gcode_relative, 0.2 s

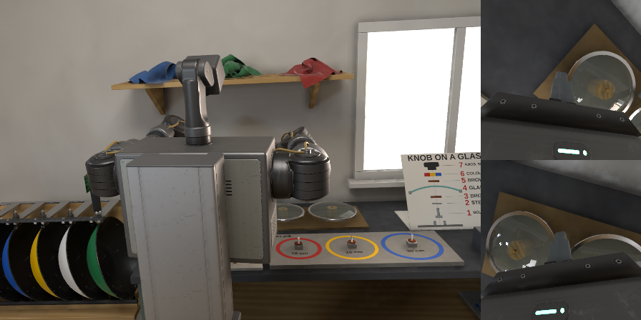R 749 -29 858, 37 28 -88, 61 -79 0, 0. L 634 118 859, 37 29 -88, 61 -79 -1, 0. Base. Camera -870 -285 1497, 95 19 -26, 18 -98 -5

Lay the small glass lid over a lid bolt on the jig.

T1 G91 G1 X-0.7 Y0.7 Z-6.5
T2 G91 G1 X0.5 Y-0.8 Z-6.2 A0.0 B0.0 C0.0 S0.4
